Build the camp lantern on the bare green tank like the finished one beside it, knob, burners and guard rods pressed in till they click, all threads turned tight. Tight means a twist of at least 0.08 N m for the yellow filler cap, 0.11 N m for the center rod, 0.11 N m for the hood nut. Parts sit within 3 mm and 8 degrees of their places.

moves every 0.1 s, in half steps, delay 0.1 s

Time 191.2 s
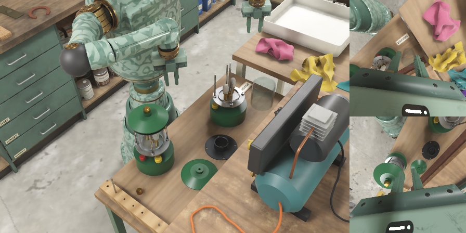C547 R481716491501600500599499515024e417659458 L568728587500600500600500501035e565669659

R407512407498498501500
R409516406
R409522406498498501500
R409528406500498503504
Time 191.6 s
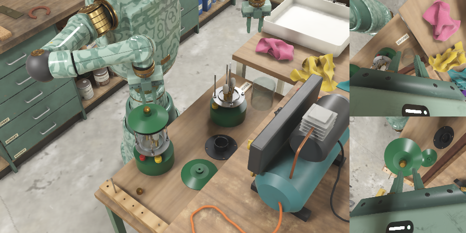C547 R462718472501600500599499516025e390665462 L568728587500600500600500501035e565669659

R410532408500498503500
R413534408498498501500
R414544410
R416556416498498501500
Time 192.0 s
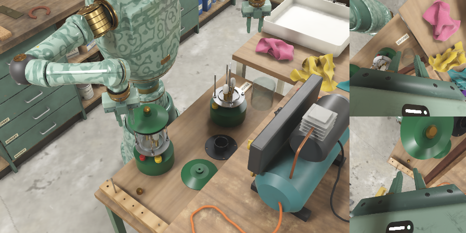C547 R444724453501600501598499518029e374673469 L568728587500600500600500501035e565669659

R427576427
R443596441
R461614459
R477620477
